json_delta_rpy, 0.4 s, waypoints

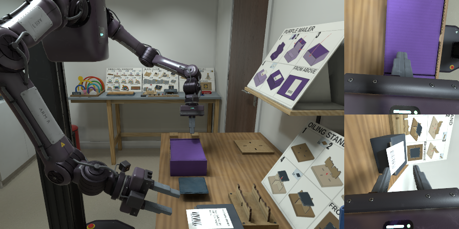R 395 -476 129, 93 2 -37, 37 0 93, 46. L 506 30 136, -1 -38 -93, -100 2 0, 0. Base. Camera 382 -997 524, 3 96 -28, 100 -3 0

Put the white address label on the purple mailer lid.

{"right": {"position": {"x": 30.4, "y": 0.6, "z": -32.2}, "rotation": {"roll": 0.0, "pitch": -0.2, "yaw": 0.0}}, "left": {"position": {"x": -0.1, "y": 0.3, "z": 0.0}, "rotation": {"roll": 0.1, "pitch": 0.0, "yaw": 0.0}}, "base": {"forward": 0.0, "left": 0.1, "turn_left": 0.0}}
